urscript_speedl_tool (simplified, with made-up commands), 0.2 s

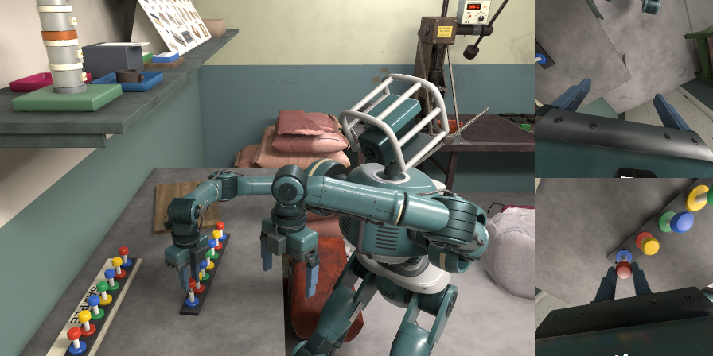R -203 669 871, 0 100 1, 57 0 82, 27. L 40 520 691, 0 100 0, 70 0 -72, 110. Base. Camera 752, 0 40 92, 100 0 0

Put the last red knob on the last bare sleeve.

right: speedl(in_tool([-0.003, 0.007, 0.020, 0.02, 0.04, 0.00]), a=5)
right: rq_move(206)
left: speedl(in_tool([0.000, 0.000, 0.000, 0.00, 0.00, 0.00]), a=5)
left: rq_move(0)
set_base([0.000, 0.000, 0.00])
